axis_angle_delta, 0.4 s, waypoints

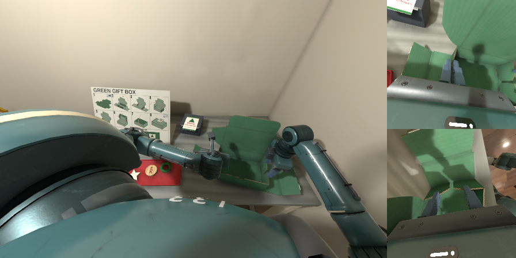R 504 -54 857, 0 1 -100, -94 -35 0, 57. L 425 161 878, 70 20 -68, 33 -94 6, 6. Base. Head 36 45. Camera 95 48 1365, 57 41 -71, 58 -81 0

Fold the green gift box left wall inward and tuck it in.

right position: -0.4 -0.1 -0.6; rotation: 0.05 1.00 -0.01 0.4; gripper: 5.7
left position: -1.5 3.8 1.0; rotation: -0.78 0.58 -0.26 17.1; gripper: 0.0
base: 0.0 0.0 0.0
head: -0.6 -0.2
